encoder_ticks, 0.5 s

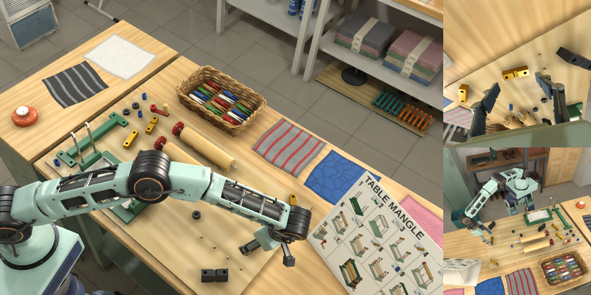R joints 61 65 -20 52 35 82 39, 318 -539 78, 20 31 -93, -85 52 -1, 93. Torso joints 415. Base. Camera -270 -619 1253, 58 20 -79, 37 -93 3
2744,2785,1824,2644,2441,2976,2490,93,415,0,0,2048

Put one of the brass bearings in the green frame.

2743,2798,1828,2647,2444,2956,2486,93,415,0,0,2048
